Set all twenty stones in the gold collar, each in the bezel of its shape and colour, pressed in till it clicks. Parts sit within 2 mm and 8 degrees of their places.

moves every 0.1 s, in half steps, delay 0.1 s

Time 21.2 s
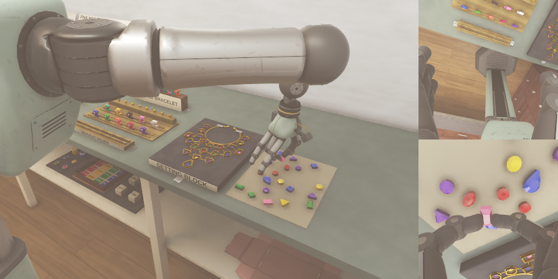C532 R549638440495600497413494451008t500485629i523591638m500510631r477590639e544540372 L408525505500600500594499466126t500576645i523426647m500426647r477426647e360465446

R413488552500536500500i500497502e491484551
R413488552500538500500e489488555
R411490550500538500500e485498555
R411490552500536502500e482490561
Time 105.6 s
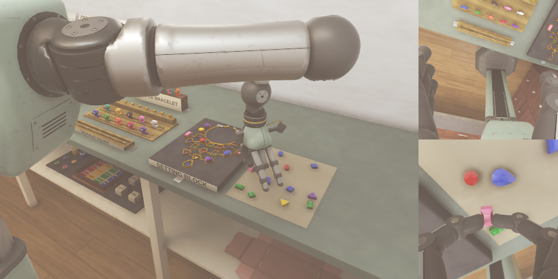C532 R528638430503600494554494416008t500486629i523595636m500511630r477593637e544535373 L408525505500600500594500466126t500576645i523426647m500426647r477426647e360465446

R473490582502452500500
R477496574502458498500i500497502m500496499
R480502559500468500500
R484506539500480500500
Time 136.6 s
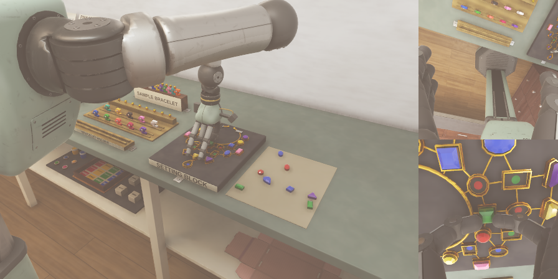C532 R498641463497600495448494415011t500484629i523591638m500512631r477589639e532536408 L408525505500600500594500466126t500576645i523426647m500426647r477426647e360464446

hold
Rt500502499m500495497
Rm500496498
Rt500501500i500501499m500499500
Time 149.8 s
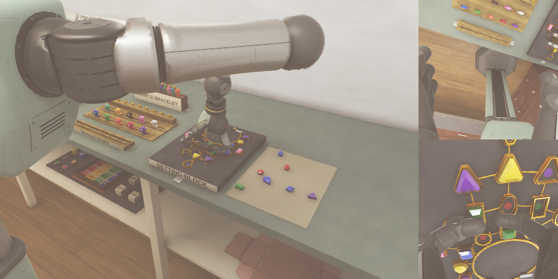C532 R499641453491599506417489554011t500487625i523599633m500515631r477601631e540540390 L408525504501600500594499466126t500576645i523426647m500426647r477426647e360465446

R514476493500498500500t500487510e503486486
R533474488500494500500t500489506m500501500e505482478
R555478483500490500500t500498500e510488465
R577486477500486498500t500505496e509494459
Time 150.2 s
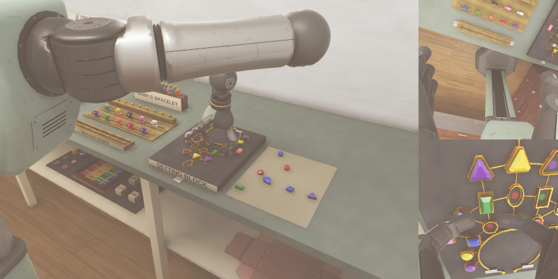C532 R504637452491599506415489551025t500475634i523599633m500517630r477601631e541538387 L408525505500600500594500466126t500576645i523426647m500426647r477426647e360464446

R595492476500484498500t500507495e509492457
R597498478498484498500
R597502478498484496500
R597506476500484496500
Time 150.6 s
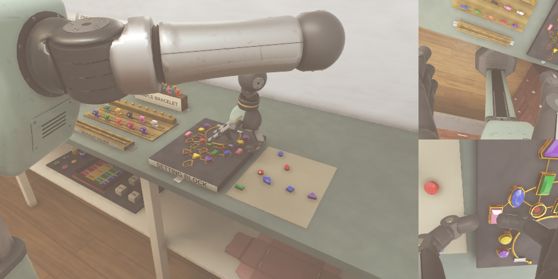C532 R528636446492600504409491539019t500481630i523599633m500517630r477601631e543536375 L408525505500600500594500466126t500576645i523426647m500426647r477426647e360464446

R599508476500484498500
R597510474498484496500
R587516477498484496500
R571524483500484496500
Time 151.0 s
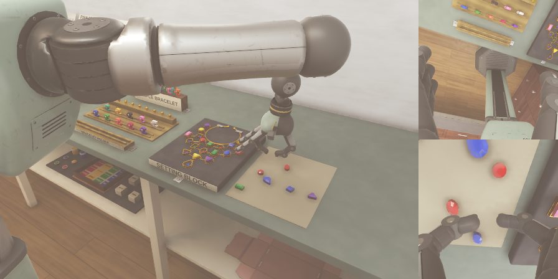C532 R549639441493600502404493528018t500481629i523599633m500517630r477601631e544538372 L408525504500600500594500466126t500576645i523426647m500426647r477426647e360464446

R549528489500486498500
R524528494500490498500e499504520
R508518498
R500506498500498498500
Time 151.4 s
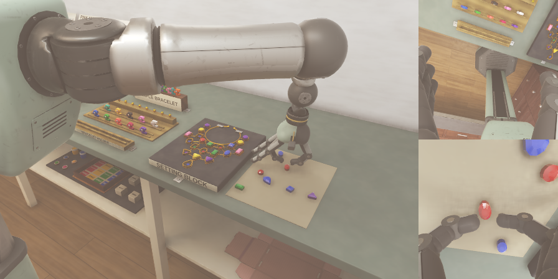C532 R557645440493600501402493521018t500481629i523599633m500517630r477601631e543539375 L408525505500600500594500466126t500576645i523426647m500426647r477426647e359464446

hold
hold
hold
R498502500
R500506498
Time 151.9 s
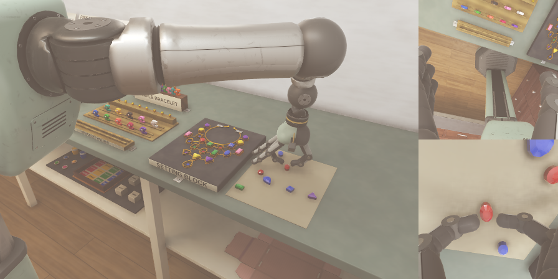C532 R557646440494600501402494520018t500481629i523599633m500517630r477601631e543539375 L408525505500600500594500466126t500576645i523426647m500426647r477426647e360464446

R498508498
R498506498
R498504498
R498502498
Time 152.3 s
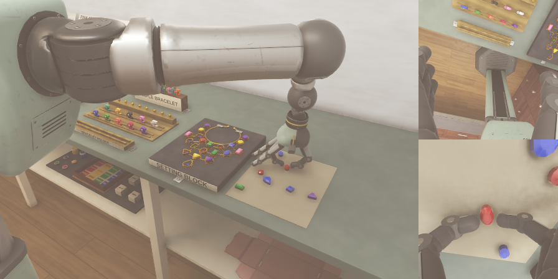C532 R557647440494600501402494520018t500481629i523599633m500517630r477601631e543540375 L408525505500600500594500466126t500576645i523426647m500426647r477426647e360464446

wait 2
R498498498
hold
Rm500499500r500502498
Rt500504499m500495500
R498498500
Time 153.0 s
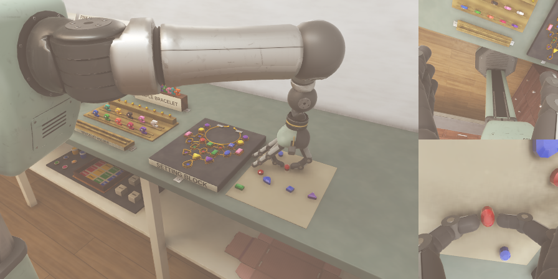C532 R557648440494600501402494520018t500481629i523599633m500517630r477601631e543540376 L408525505500600500594500466126t500576645i523426647m500426647r477426647e360464446

Rt500504499m500495500
Rt500504500
Rt500499500m500499500
Rt500500499i500502498m500497498r500500499
Ri500499500r500498502
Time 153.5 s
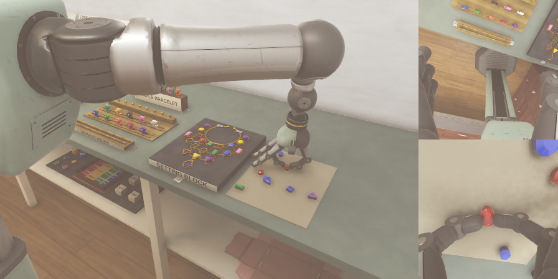C532 R557648440494600501402494520011t500484629i523599633m500513631r477600631e543540376 L408525505500600500594499466126t500576645i523426647m500426647r477426647e360464446

R498498498t500502499i500498501m500496498r500497503
R496490498i500499501r500498502
R494478498i500501500
R490460501500504500500m500497499r500498501
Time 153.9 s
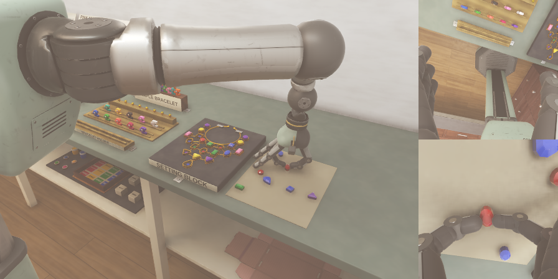C532 R557647440494600501402494520010t500484629i523594637m500512630r477597634e543539375 L408525505500600500594500466126t500576645i523426647m500426647r477426647e360464446

R480446503500508500500
R450442509500510500500i500498501
R423448515500512500500
R405462522500514500500i500496503m500496499
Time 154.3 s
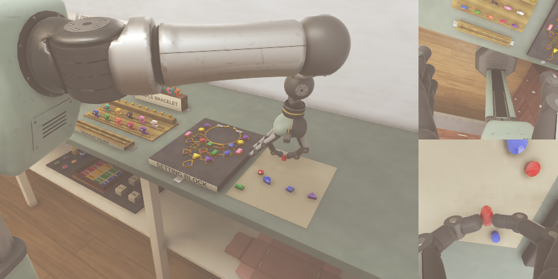C532 R552638441494600501403494525010t500484629i523595636m500512630r477591638e544537372 L408525505500600500594500466126t500576645i523426647m500426647r477426647e359464446

R399478524500514500500i500496503r500504497e496490524
R397490524500514500500e494488534
R397494524500514500500i500499501
R397498523500514502500
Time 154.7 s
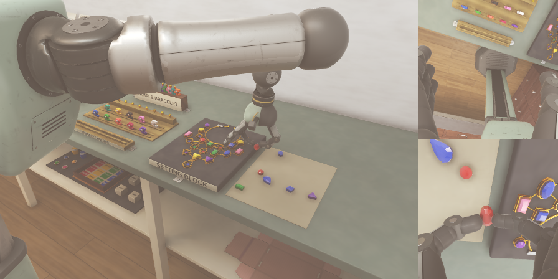C532 R528632447495600502407495536010t500484629i523590639m500512631r477591639e543534378 L408525505500600500594500466126t500576645i523426647m500426647r477426647e360464446

R397502523500514502500
R395506523500514500500i500502498
R399508524500514500500
R411514522500514500500e478506564
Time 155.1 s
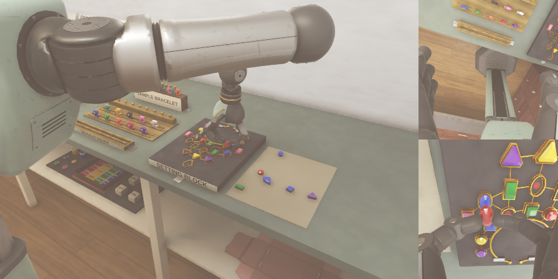C532 R506633452495600503411494546010t500484629i523591639m500512631r477591638e540536390 L408525505500600500594500466126t500576645i523426647m500426647r477426647e360464446

R431520514500512500500i500498501m500496498e479506553
R454522507500510502500
R478522503502506502500
R492514501
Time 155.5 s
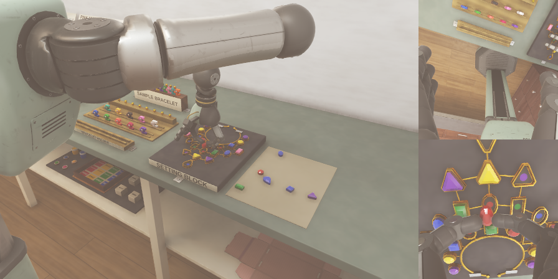C532 R493638455495600503416494553010t500484629i523590639m500512631r477591638e537538398 L408525505501600500594499466126t500576645i523426647m500426647r477426647e360465446

hold
hold
hold
R498498500500502500500
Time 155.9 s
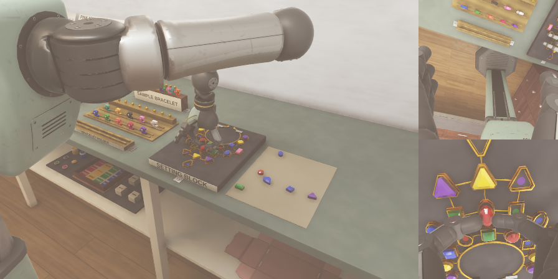C532 R493639455495600504416493554010t500484629i523590639m500512631r477591638e537538398 L408525505500600500594500466126t500576645i523426647m500426647r477426647e360465446

R498500498
R498502498
R498504498
hold
